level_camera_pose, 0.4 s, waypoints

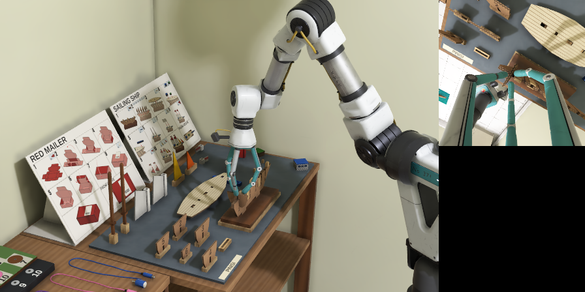R 69 987 1861, -4 99 -10, 41 11 91, 20, tips 0 -18 200, 16 3 199, -14 6 199. Base. Camera 1118, 0 41 91, 100 -1 0
R517747715496599490541511591020t500500500i500500500m500500500 B500500500

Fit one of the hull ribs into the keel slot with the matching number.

R516745712496599490541511591022i499505501m499502500
